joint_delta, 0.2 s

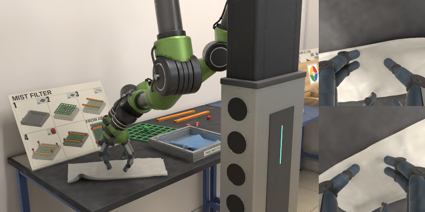R joints -48 12 60 -18 -35 -153, 428 140 40, 0 0 -100, -84 -54 0, 44, tips 0 -31 145, 12 30 147, -12 30 147. L joints -18 -24 97 -41 -55 -105, 324 205 42, 0 0 -100, 79 61 0, 43, tips 0 31 145, 12 -30 147, -12 -30 147. Torso joints 800. Base. Camera -712 930 559, 72 -65 -24, -67 -74 -3

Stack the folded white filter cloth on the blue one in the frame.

R500526413467560539501t500500500i500500500m500500500 L501516443479532534501t500500500i500500500m500500500 B500500500
